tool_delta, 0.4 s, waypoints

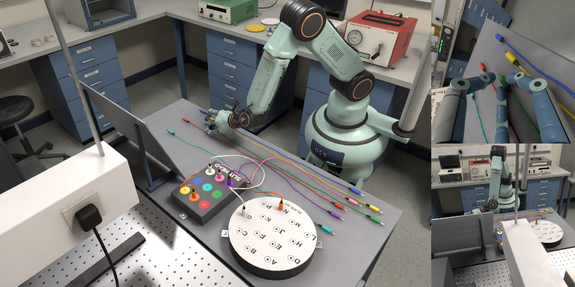R -54 750 1052, -62 51 60, 37 86 -35, 21, tips 0 -23 147, 15 5 146, -15 5 146. Base. Camera 766, -3 63 78, 100 4 0

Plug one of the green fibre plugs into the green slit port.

R500502502500500500484t500500500i483496491m518497490 B500500500
